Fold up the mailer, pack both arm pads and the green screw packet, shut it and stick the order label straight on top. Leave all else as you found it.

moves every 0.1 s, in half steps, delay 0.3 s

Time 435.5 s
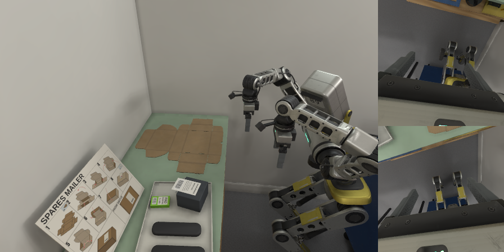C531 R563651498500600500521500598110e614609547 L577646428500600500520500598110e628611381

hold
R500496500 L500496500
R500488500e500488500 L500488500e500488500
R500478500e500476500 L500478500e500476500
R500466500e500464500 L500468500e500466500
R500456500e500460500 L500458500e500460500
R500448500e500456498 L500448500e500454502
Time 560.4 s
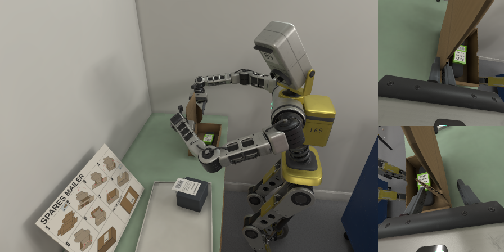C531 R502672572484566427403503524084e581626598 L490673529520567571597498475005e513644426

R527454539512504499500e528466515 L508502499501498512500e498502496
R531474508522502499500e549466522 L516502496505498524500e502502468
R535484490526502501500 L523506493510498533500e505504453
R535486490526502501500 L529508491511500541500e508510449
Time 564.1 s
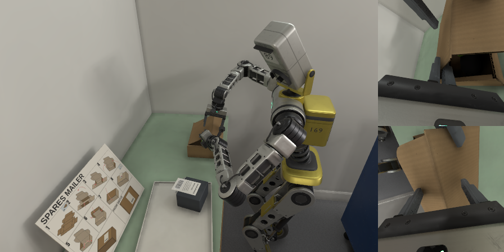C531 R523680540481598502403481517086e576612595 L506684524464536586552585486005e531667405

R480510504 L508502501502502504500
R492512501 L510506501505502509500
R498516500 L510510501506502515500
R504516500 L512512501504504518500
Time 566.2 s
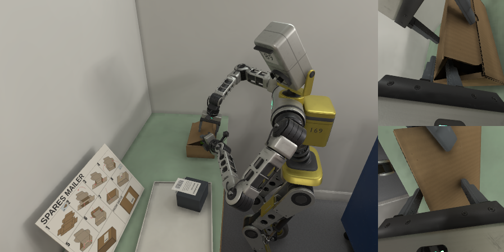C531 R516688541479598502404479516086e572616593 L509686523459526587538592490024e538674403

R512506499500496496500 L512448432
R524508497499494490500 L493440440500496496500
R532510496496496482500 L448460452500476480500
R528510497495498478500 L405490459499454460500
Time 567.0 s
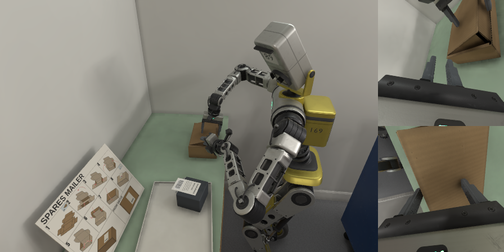C531 R521690540488599500402488514086e573617593 L505672497449534579552585497023e540660382

R504516500 L428512436501434458500e473498529
R502510500 L434508431502432462500
R502508500 L443504428502430466500
R502500500 L449502427502428470500
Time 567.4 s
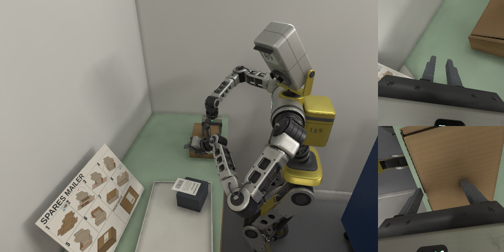C531 R523694540499600499401499513086e570619591 L486675486435555552574561527023e535661388

R503462510498500498500 L459500428501426474500
R503422526494500499500 L470500429501426476500
R499422557484500502500e561468539 L480500432501426478500
R498450587476500503500 L484500435502424482500
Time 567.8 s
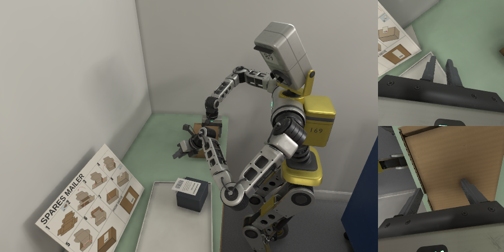C531 R523694540499600499401499514086e570619591 L473676470434572519564541565023e530661395

R498468603474500503500 L491500445500426484500e482492538
R500474601474500503500 L498500452501430488500e467448510
R499476599474500503500 L503500459501430490500e452400482
R500474601474500503500 L507500459499426490500e451386480
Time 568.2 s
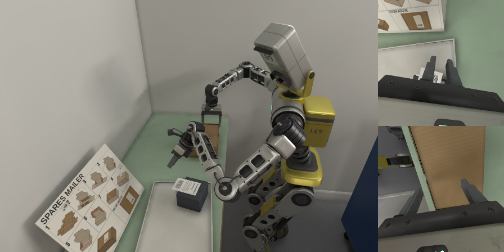C531 R523681551498599489401499514086e582615599 L468677456446583487525531592023e526662404

R500472605474500503500 L514498468499424490500e460392499
R500474605474500503500 L520498478501422490500e469412514
R499480575482500504500 L521498489501420492500e475426527
R500492530 L522498501499422494500e480440535
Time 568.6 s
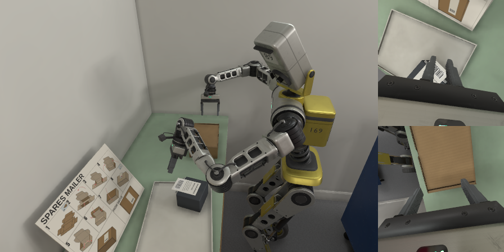C531 R523675573496595469401500514086e595616604 L468676446467587463477531592023e517645403

R498500504500500500500 L522496514499422494500e485452540
L521496524499424494500e485460548
L512498521500446496500e490476537
L505498509500476498500
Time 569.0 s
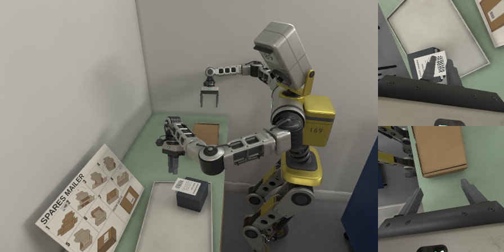C531 R523671589493590457401499514086e598617605 L473676444498588452432534565023e511628408

hold
hold
L498546500497502488517e497508525
L496586498494502481500e494518551
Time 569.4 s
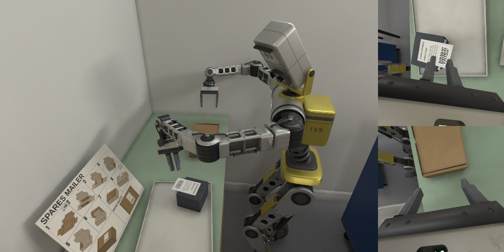C531 R523671588494590457401500514086e598617605 L475675447520587455413537533023e509623415

L502580496494500485500e498516538
L513550494e499504510
R502500500 L519534492e501502490
L517524492
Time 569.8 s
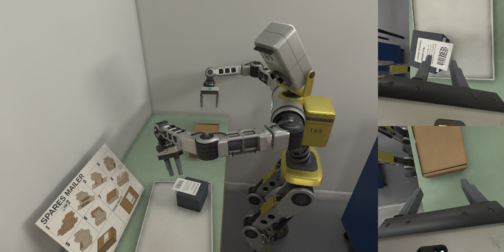C531 R523671588494590457401500514086e598618605 L475685447526584452416544533040e509625421

L513506494
L511488495
L508478497
L504478500
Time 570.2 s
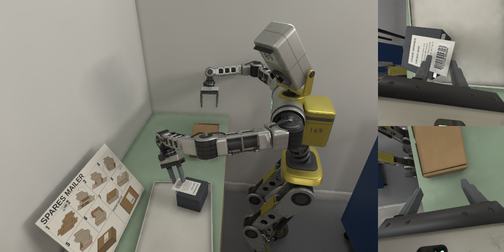C531 R523671588494590457401500514086e598617605 L478693445528583452418547532040e509626421

L502484500
hold
hold
hold
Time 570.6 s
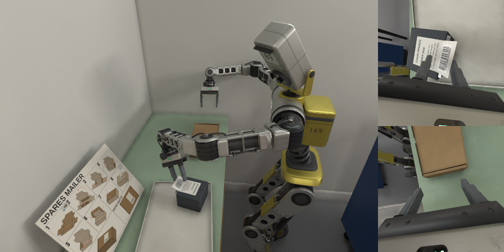C531 R523671589494590457401500514086e598617605 L480690445528583452417546532040e509624418

L500500500500500500460
L500498500e497490506
L500500500e498488504
Le498492504
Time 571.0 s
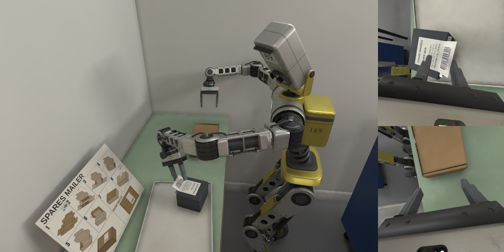C531 R523671589494590457401500514086e598617605 L480689445528583452417546532032e509624418

hold
L500498500
L500494500500500502500
L502486500500500504500
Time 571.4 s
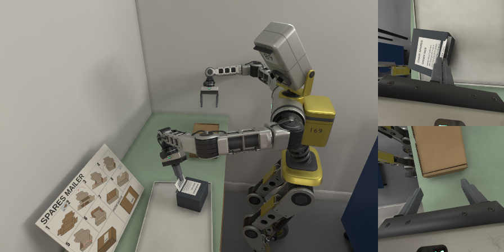C531 R522671589494590457401500514086e598617605 L480689445528583452417546532000e509622418

L504478500503500506500
L506472499503500508500
L506462499503500510500
L506452497505500511500e507454473
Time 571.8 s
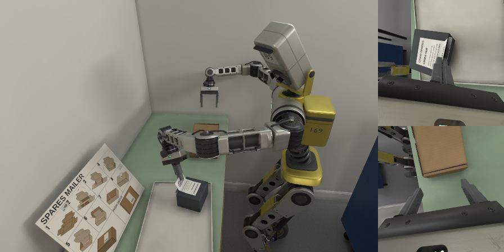C531 R523671589494590457401500514086e598617605 L480687444526584452417545532000e509621417

L507444495506500513500e511442471
L512436497506502513500e512452468
L519434506506512513500e516458466
L522436516508524515500e516450478
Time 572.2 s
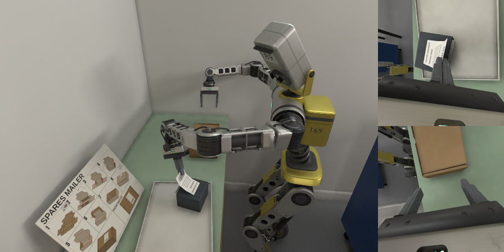C531 R523671589494590457401500514086e598617605 L482678444519587455413537534000e510614412

L528458535505542509500e512452497
L532486553500558502500e501470522
L534502563498566498500e494484537
L534502566498566498500
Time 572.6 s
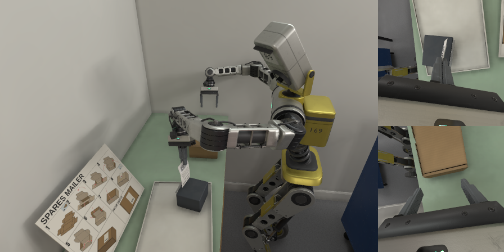C531 R523671588494590457401500514086e598617605 L487664448501591458418525551000e514601405

L534500566494566497500
L534500565490564497500
L532500565486564498500
L530500563483564496500
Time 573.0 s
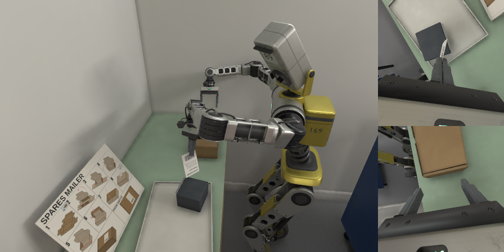C531 R523671589494590457401500514086e598617605 L493664460484590459447527581000e513599411

L530502563481564496500e502488566
L528502565482562498500
L524500566486564500500
L522500566490564499500
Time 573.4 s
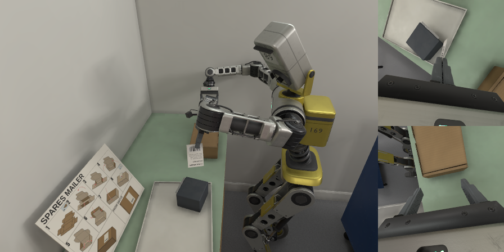C531 R523671589494590457401500514086e598617605 L500664474467586461491538592000e512597424

L520502566494566499500
L522502568496566500500e507490527
L526502565496566502500
L528504563497566506500e502504520
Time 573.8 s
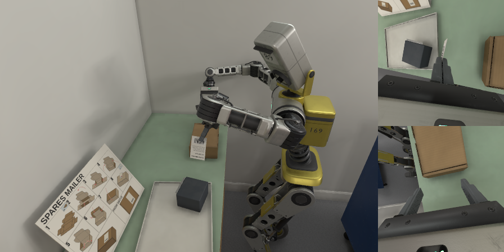C531 R523671589494590457401500514086e598617605 L506664490449583476539547579000e513595438

L523506562495564513500e503510524
L519510558492560521500e508502533
L512514553492554531500e513496545
L510514551491552539500
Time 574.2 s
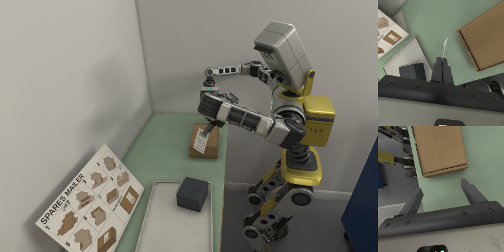C531 R523671588494590457401500514086e598617605 L511665504439579501569553550000e514595443

L512512551491550543500
L521512556491548543500
L530514563491546545500e531524575
L534520568491542547500e525554572
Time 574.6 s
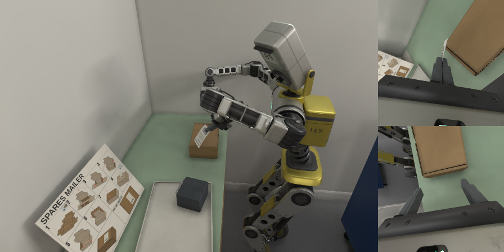C531 R523671589494590457401500514086e598617605 L513668514426564520567571521000e517595452

L530530571495530547500e520590566
L523538572499518542500e523608560
L516542569502508538500e528608553
L511538561504502534500e533602538
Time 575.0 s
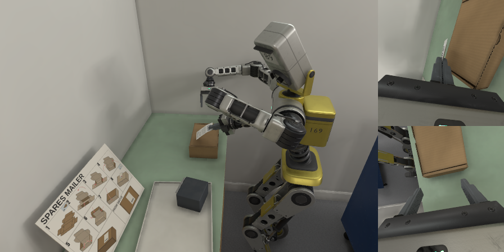C531 R523671589494590457401500514086e598617605 L519671528418539542542591497000e523601467

L508524535503500522500e523562522
L501508510e509520507
L498502500e500502500
Le495502495
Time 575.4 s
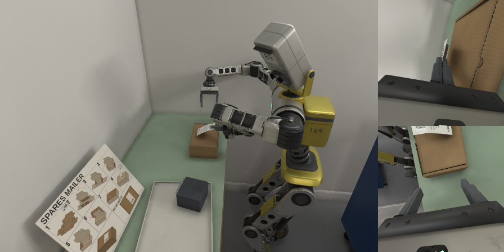C531 R522671589494590457401500514086e598617605 L523680542413514547515599497000e530626479

hold
hold
R482506454500500500460 L500516500500500498500e497518494
R463510406500500500460 L500530500500500496500e494540487
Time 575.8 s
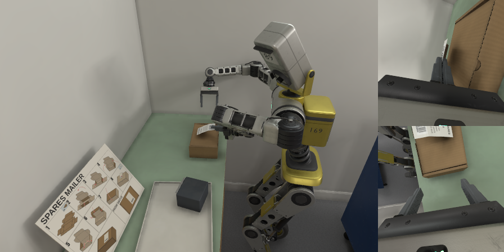C531 R523671589494590457401500514086e598617605 L523680542413514547514599497000e530626479

R454512385500500500460 L498536498499500492500e492546481
R456512386500500500475 L498536498499500492500e491542479
R457512388 L500532500499500492500e494536481
R457518392 L500528500499500490500e496528484
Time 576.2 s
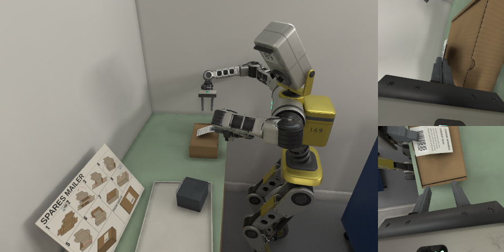C531 R517672576494590457401500514031e594617604 L523684542413516547516599497000e529630477

R468546413 L502522500499500492500e497520488
R481576440 L500514500499500494500e497518488
R491580471 L500508502
R497566490
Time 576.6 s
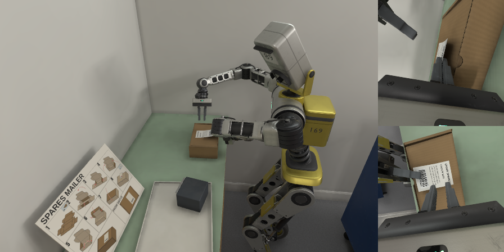C531 R508676552494590457401500514021e581618599 L523691542414522546523597496000e528638474

R500548500
R500532502
R500516502
R500514502
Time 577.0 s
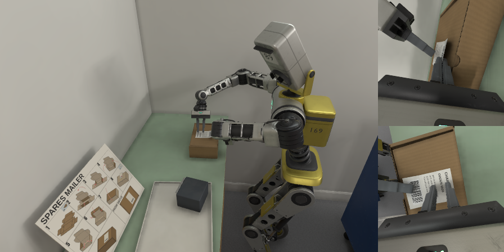C531 R507692546494590457401500514021e575624595 L523692542415524546525597496000e527641472

R500512502
hold
hold
L500502502500502500510
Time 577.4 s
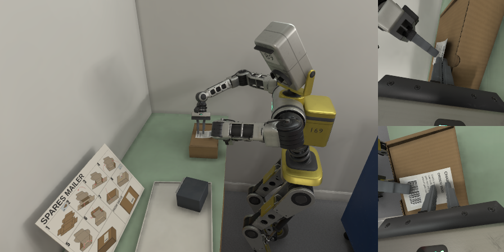C531 R507693546493590457401499514021e575626595 L523692542414524546524597496000e527641472

L500500502500502500509e497510492
L500502502e497516488
L502508502e499518488
Le499514490
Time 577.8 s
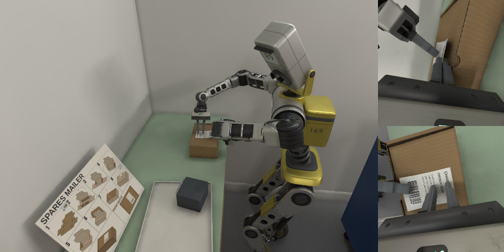C531 R507693546493590457401499514020e575626595 L522691542414522546523597496009e527641472

R502508502 L506504499e499516490
R508492501 L529498487e500528484
R522474499 L551490468e501540474
R555472491 L538482443e488538453
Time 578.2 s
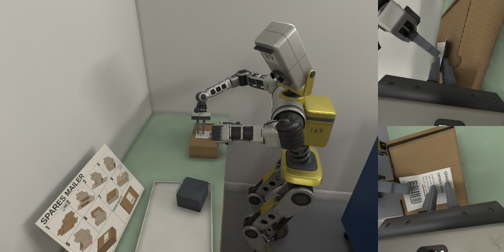C531 R507693546493590457401499514020e576626595 L522691542414522547523597496007e527644470

R583486488 L505476425e473518439
R561512491 L486474419e465496438
R526528497 L484470419e463482444
R506532499 L481470420500498500500e465480440
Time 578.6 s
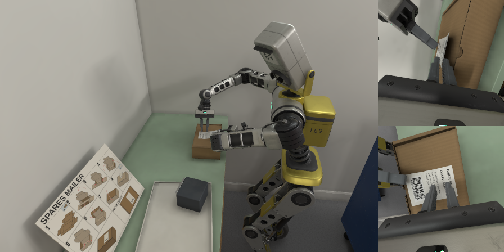C531 R515689545494590457401499514021e580624598 L529689533415524547525597495008e526651464

R500522500 L479468422e471494423
R500514500 L479466424e477506408
R500512500 L478470430e485510409
R500500500 L485482455e491504441
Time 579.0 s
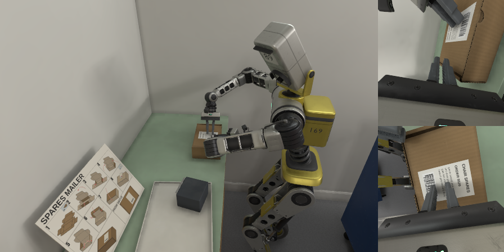C531 R521693544493590457401499514020e586624601 L526682516415524547525597495008e518648451

R500484500 Le497502478
R498458500 L498498500
R496440502
R498458500
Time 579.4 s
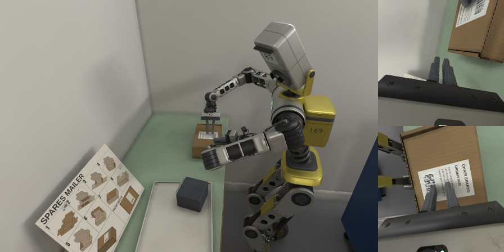C531 R521693544494590457401500514021e586624601 L522677504415524547525597496008e515649434

hold
R500500500
hold
R501500506500500500540 L500500500500500500540
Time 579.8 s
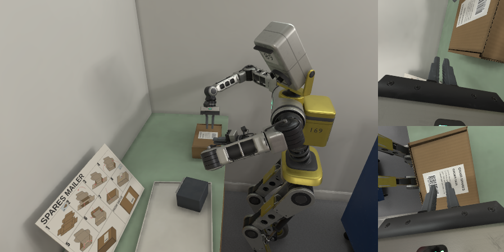C531 R520684545494590457401500514021e587621601 L522677504415524546525597496008e515649433

R505488542500500500540 L500500500500500500540
R509476579500500500540 L500500500500500500533
R510470600500500500525e542488517
R510470600e538486512
R510470600e531488508
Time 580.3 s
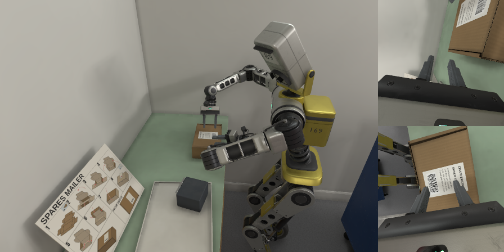C531 R521683548494590457401500514061e588621602 L522677504415524546525597496047e515649433

R512470599
R512470599
R511472591
R507484558
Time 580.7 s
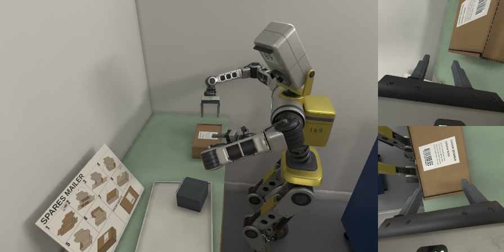C531 R523676569494590457401500514086e597618605 L522677504415524546525597496050e515649433

R502494520
hold
hold
hold
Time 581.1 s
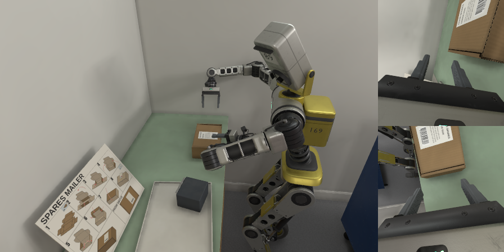C531 R525671588494590457401500514086e600618606 L522677504415524546525597496050e515649433

hold
hold
hold
hold
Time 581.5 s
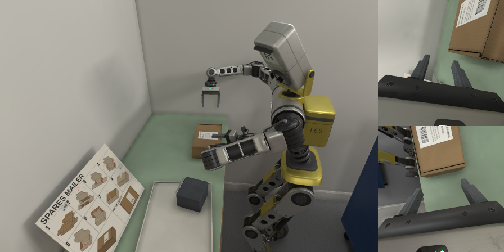C531 R525671588494590457401500514086e600618606 L522677504415524546525597496050e515649433

hold
hold
hold
hold
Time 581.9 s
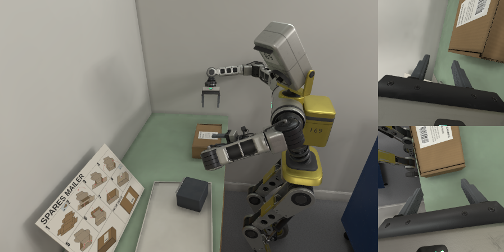C531 R525671588494590457401500514086e600618606 L522677504415524546525597496050e515649433

hold
hold
hold
hold
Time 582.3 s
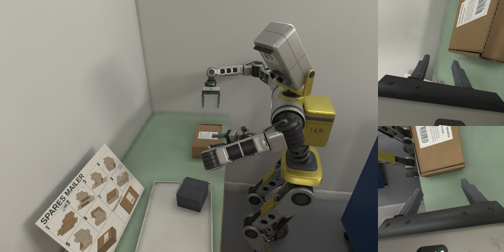C531 R525671588494590457401500514086e600618606 L522677504415524546525597496050e515649433

done
